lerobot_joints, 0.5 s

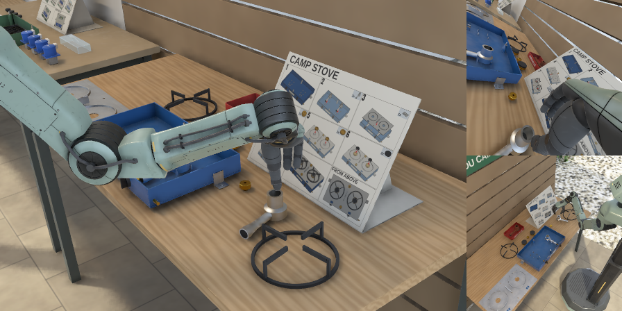R joints 43 34 75 46 -99 -73, 615 -290 926, 11 9 -99, 74 65 14, 50, tips 19 22 148, 27 91 150, 5 91 150, -16 92 145. Torso joints 662. Base. Camera -96 -1112 1558, 52 71 -47, 79 -61 -6
{"j1.pos": 43.2, "j2.pos": 34.0, "j3.pos": 74.8, "j4.pos": 45.6, "j5.pos": -99.4, "j6.pos": -72.7, "grip.pos": 44, "thumb_x.pos": 19.1, "thumb_y.pos": 21.7, "thumb_z.pos": 148.4, "index_x.pos": 27.0, "index_y.pos": 91.2, "index_z.pos": 150.1, "middle_x.pos": 5.4, "middle_y.pos": 91.0, "middle_z.pos": 149.6, "ring_x.pos": -16.4, "ring_y.pos": 91.8, "ring_z.pos": 145.2, "t1.pos": 662.5, "forward.pos": 0.0, "left.pos": 0.0, "turn_left.pos": 0.0}

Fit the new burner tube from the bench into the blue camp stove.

{"j1.pos": 43.4, "j2.pos": 33.6, "j3.pos": 75.7, "j4.pos": 45.9, "j5.pos": -99.7, "j6.pos": -72.5, "grip.pos": 44, "thumb_x.pos": 19.1, "thumb_y.pos": 21.6, "thumb_z.pos": 148.4, "index_x.pos": 26.8, "index_y.pos": 91.1, "index_z.pos": 150.1, "middle_x.pos": 5.6, "middle_y.pos": 90.7, "middle_z.pos": 149.6, "ring_x.pos": -16.3, "ring_y.pos": 91.6, "ring_z.pos": 145.2, "t1.pos": 662.5, "forward.pos": -15.6, "left.pos": 0.0, "turn_left.pos": 0.0}
